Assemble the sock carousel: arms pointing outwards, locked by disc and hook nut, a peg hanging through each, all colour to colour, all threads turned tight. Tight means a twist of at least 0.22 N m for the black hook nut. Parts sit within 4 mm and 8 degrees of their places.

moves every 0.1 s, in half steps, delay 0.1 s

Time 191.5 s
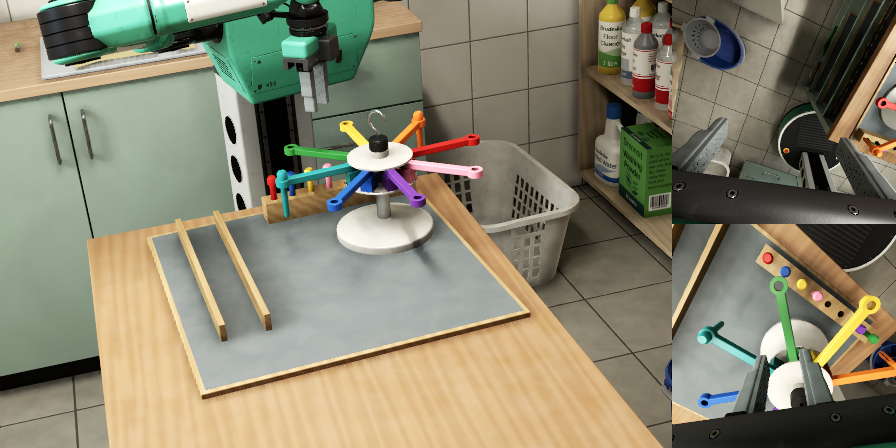C528 R473673696500600500537500593031e385622675 L592639726500600501411500455110e605607815

R420548534500412500500
R421546533500416500500
R433550528498426501500
R446560523500440503500
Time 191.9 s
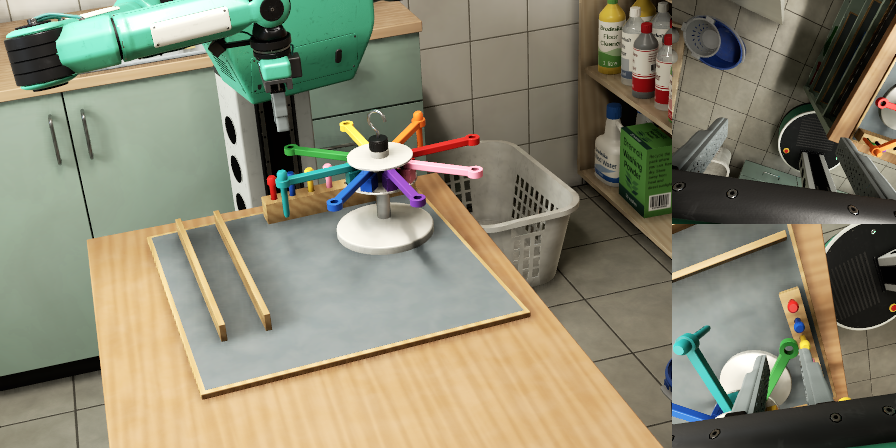C528 R456683702501600500476500597031e369632677 L591639725500600501411500455110e605607815

R466572515501462502500e468538508
R483580508500482500500e484536503
R494570505500494500500
R497550503
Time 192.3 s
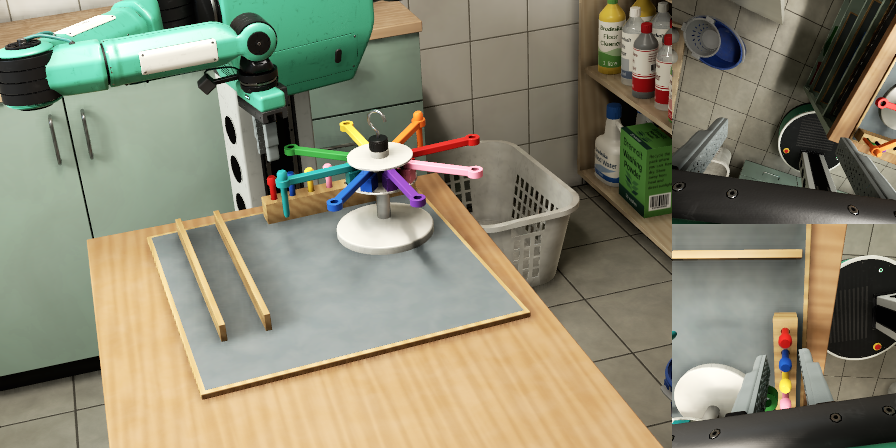C528 R450699705500600500453500588031e362640679 L591639725500600501411500455110e605607815

R498526501
hold
hold
hold
hold
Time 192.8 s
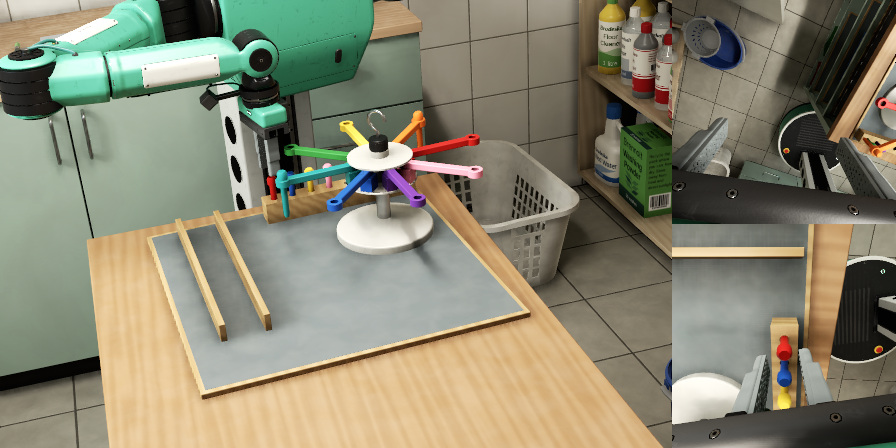C528 R450704705500600500453500588031e362644678 L591639725500600501410500455110e605607815

R500500500
R501500502
hold
hold
R498502501
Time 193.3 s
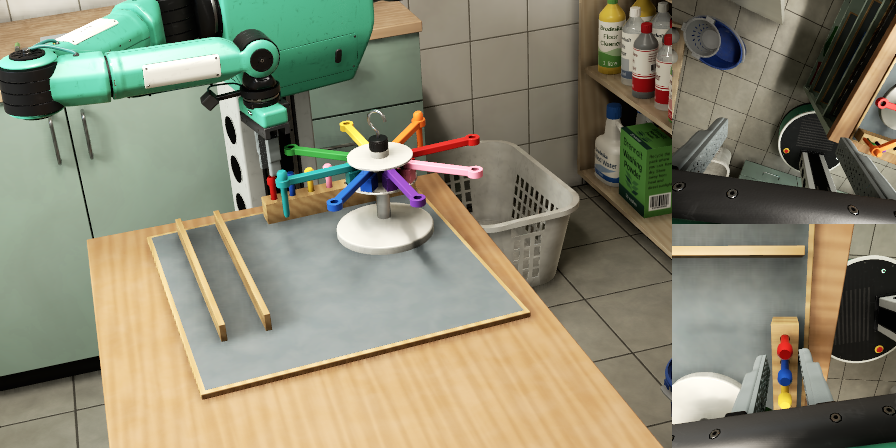C528 R450704705500600500453500588031e362644678 L591639725500600501411500455110e605607815

R497514503
R497528503
R498530504
R497522503500500500495
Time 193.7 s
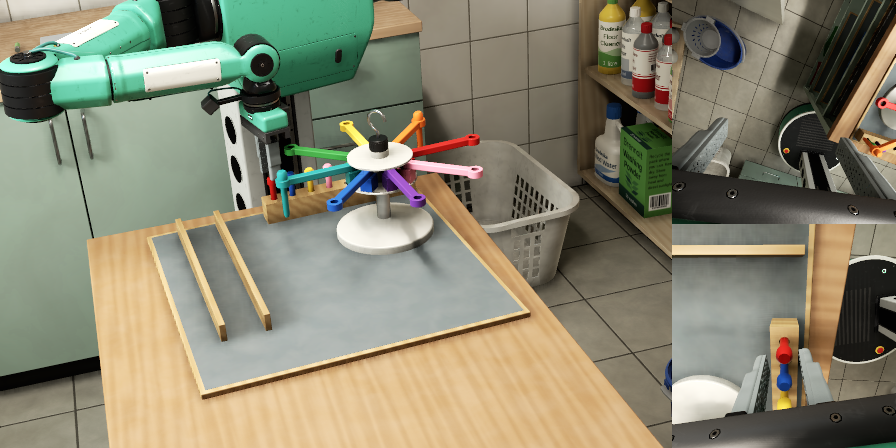C528 R450707705500600500453500588031e362646678 L591639725500600501411500455110e605607815

R497510503
hold
hold
R500498503500500500474
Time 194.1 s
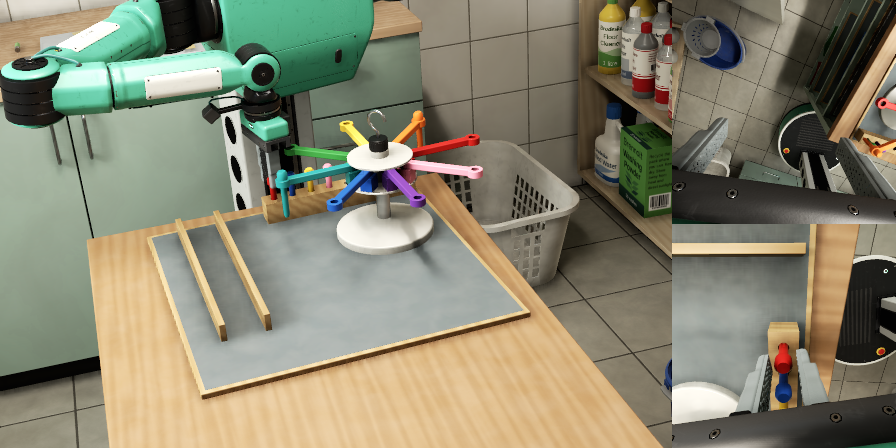C528 R450710705500600500453500588026e362647678 L591639725500600501411500455110e605607815

hold
hold
hold
R498494501
R498472501
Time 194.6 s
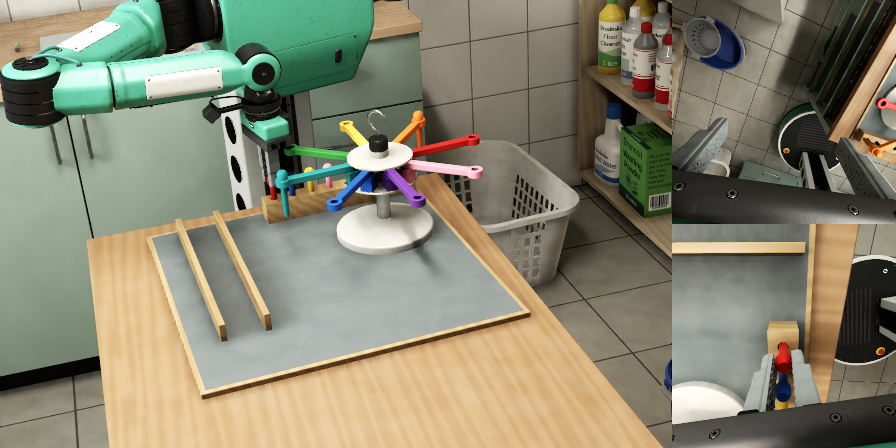C528 R450710706500600500453500588016e362647678 L591639725500600501411500455110e605607815

R498442501
R498410501e498450504
R500388503
R503378503
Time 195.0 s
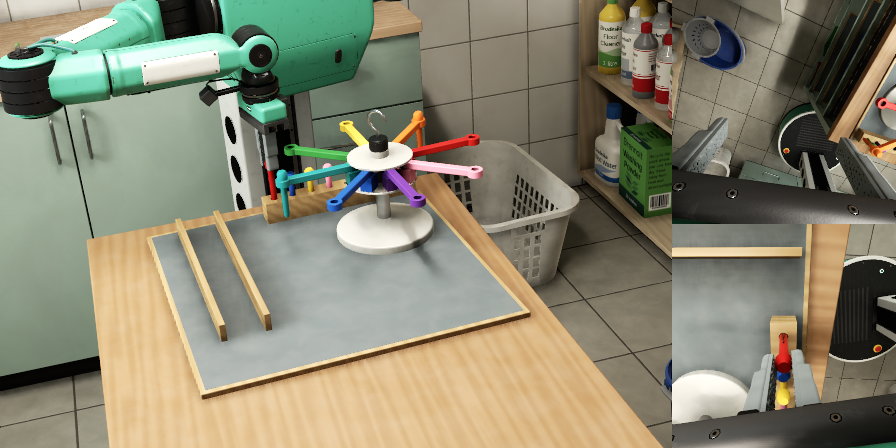C528 R450699705500600500453500588016e362642678 L591639725500600501411500455110e605607815

R505380503
R514398502
R528420500e536454494
R557450500
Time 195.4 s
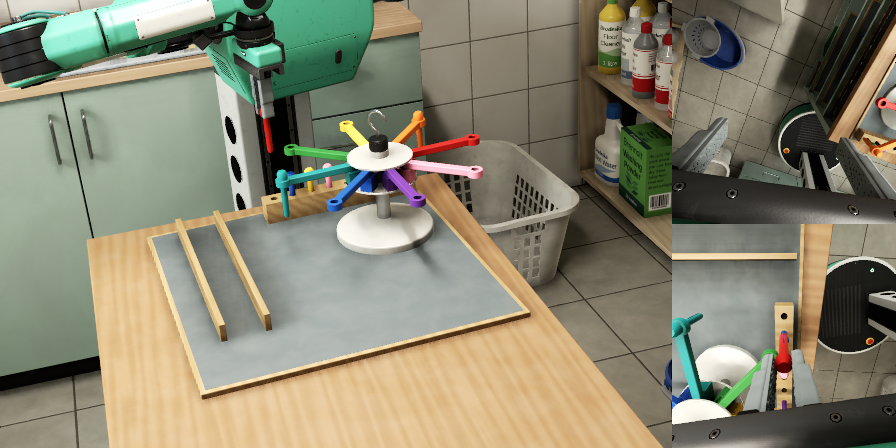C528 R452675705500600500453500588016e364630679 L591639725500600501411500455110e604607815

R584474499
R607490499
R620494499
R622496499e624482488
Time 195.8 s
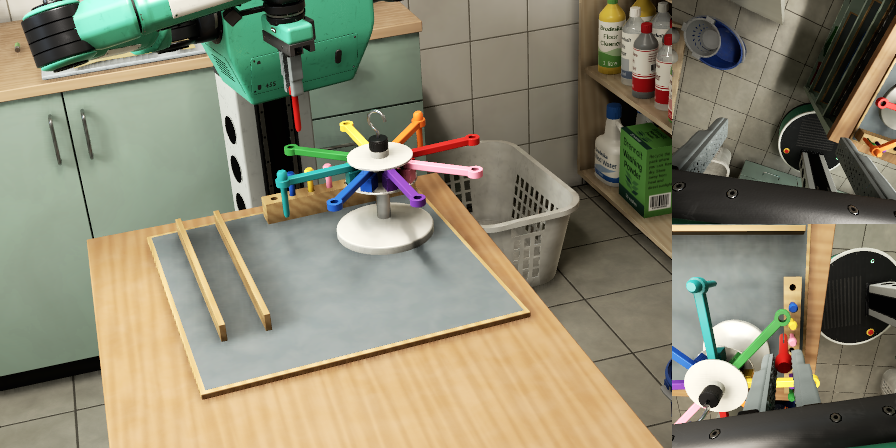C528 R468668705499600500453499588016e382624675 L591639725500600501411500455110e604607815

R621496497
R620496499
R620498499
R620500496
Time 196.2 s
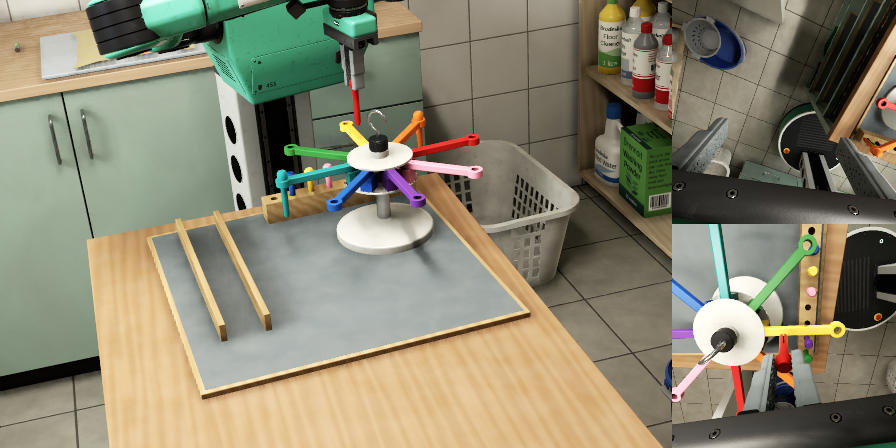C528 R494667704499600501453499588016e408620674 L592639725500600501410500455110e604607815

R620502496
R617502496
R613504497
R596506498
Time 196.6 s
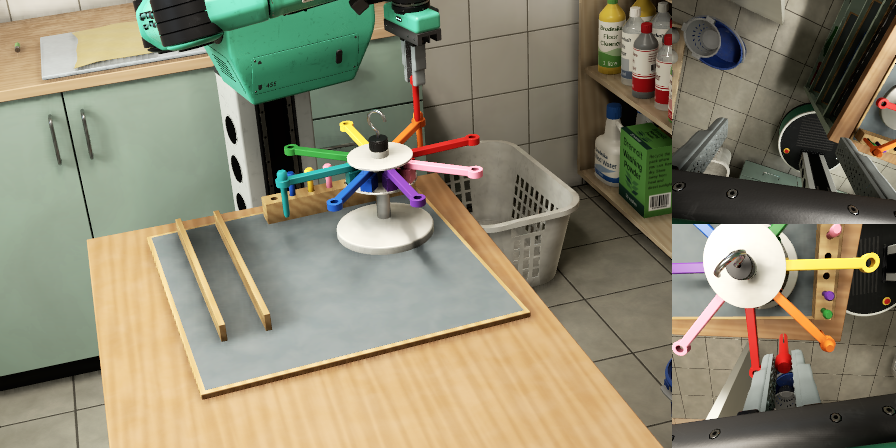C528 R520668703499600501453499588016e432621678 L592639725500600501411500455110e604607815

R573508498
R543512496
R517518496
R503514497
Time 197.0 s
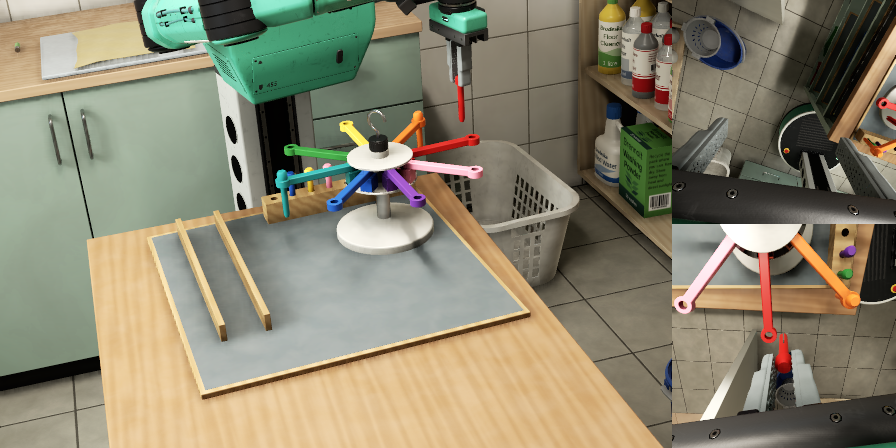C528 R537670703499600500453499588016e446622684 L592639726500600501411500455110e604607815

hold
hold
R497498503
hold
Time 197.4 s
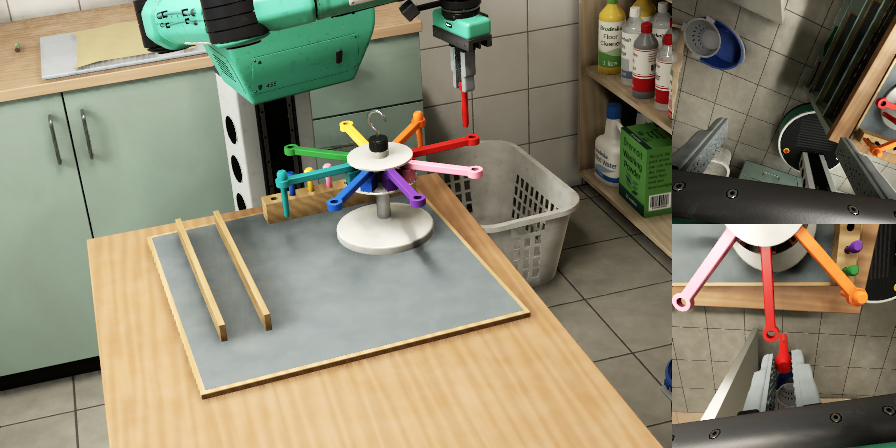C528 R538672702500600500453500588016e447623684 L592639725500600501410500455110e604607815

hold
R494498499
hold
hold
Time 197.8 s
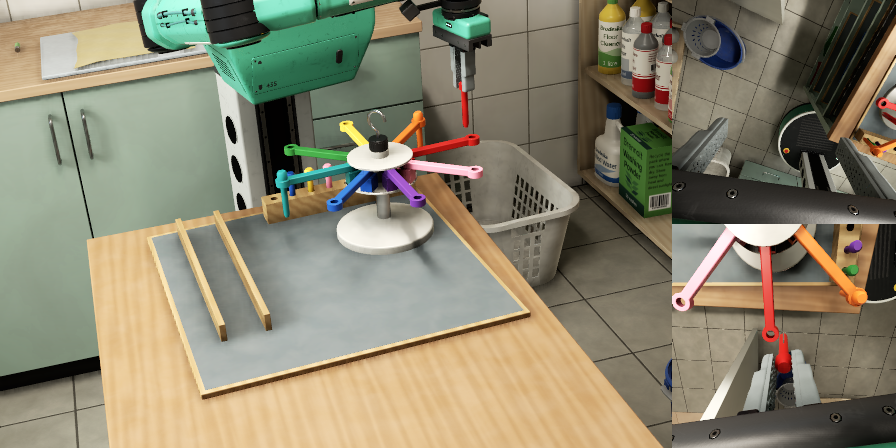C528 R538672703500600500453500588016e447623684 L592639725500600501411500455110e604607815

R496498501
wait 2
R504502489
R510508477
R508512478
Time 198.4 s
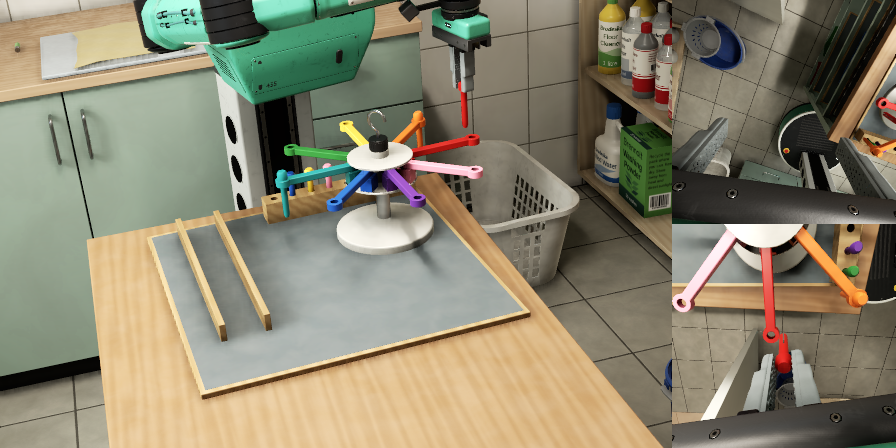C528 R538672702500600500453500588016e447624683 L592639726500600501411500455110e604607815

R504514486
R499516496e506504501
R498520501
R497528503
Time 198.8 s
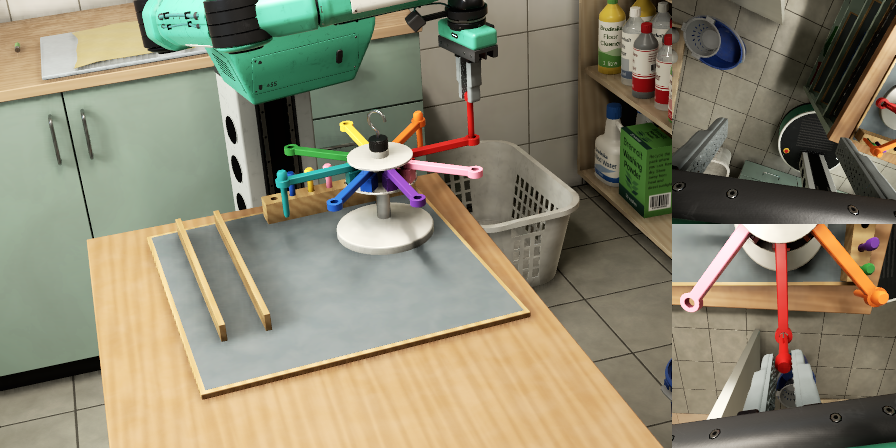C528 R540675698500600500453500588016e448625683 L592639725500600501410500455110e604607815

R496544501
R496556498
R497560500
R496558501
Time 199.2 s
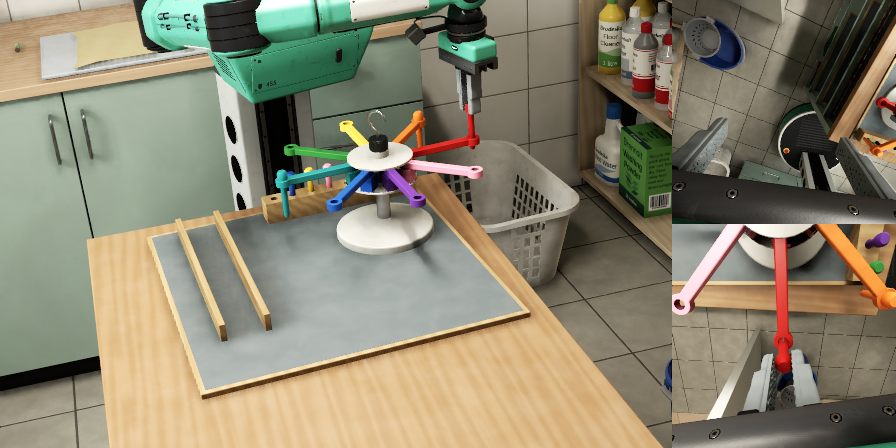C528 R540682698501600500453500588016e448628683 L592639726500600501411500455110e604607815

R496554501
R496544501
R496534501
R496524501
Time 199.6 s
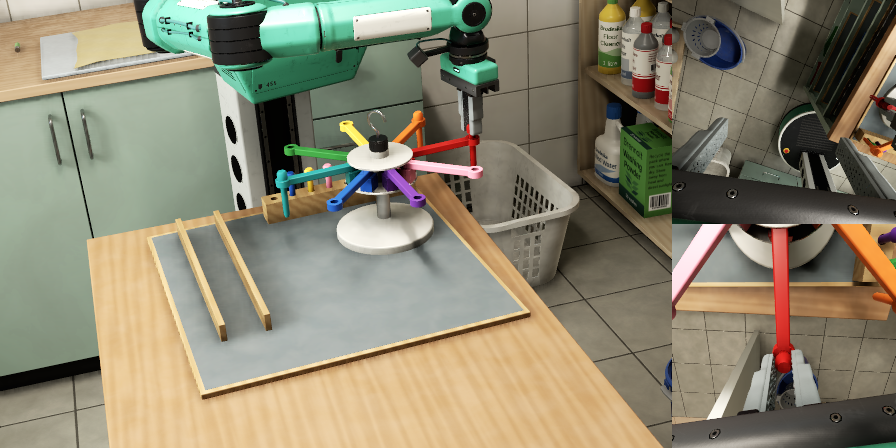C528 R540691698500600500453500588016e448633682 L592639726500600501411500455110e604607815

hold
hold
R496506501
R496500501501500502514
hold
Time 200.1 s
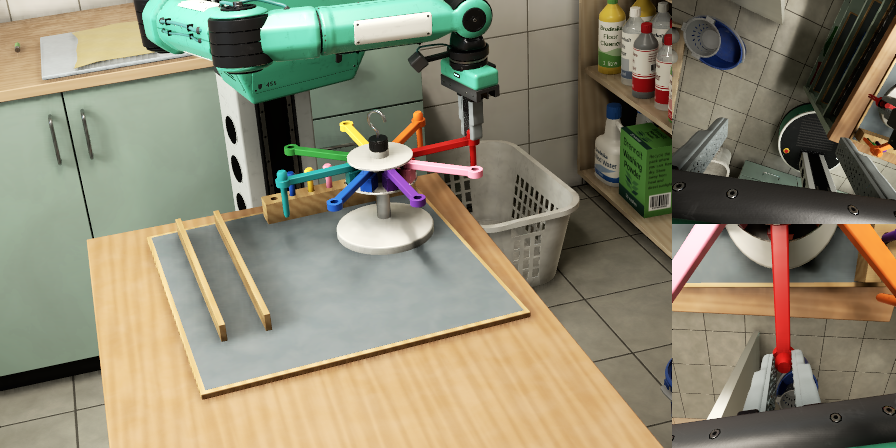C528 R540692698500600500453500588016e448634682 L592639726500600501411500455110e604607815

hold
R494496502
R494492502
R494474502
